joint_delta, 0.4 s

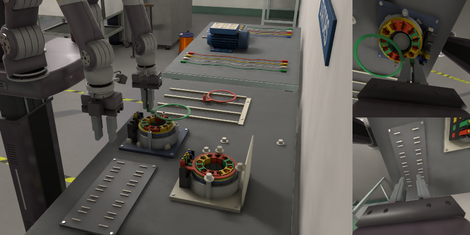R joints 25 20 25 101 0 34 65, 397 -343 189, 0 0 -100, 100 0 0, 30. L joints -29 26 33 98 0 23 124, 379 11 115, 1 0 -100, -100 -7 -1, 11. Torso joints 817. Base. Camera 836 -1114 687, -27 85 -46, 96 30 -1

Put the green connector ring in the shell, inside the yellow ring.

R499501500499500500501500 L409493514518512475538496 B500500500
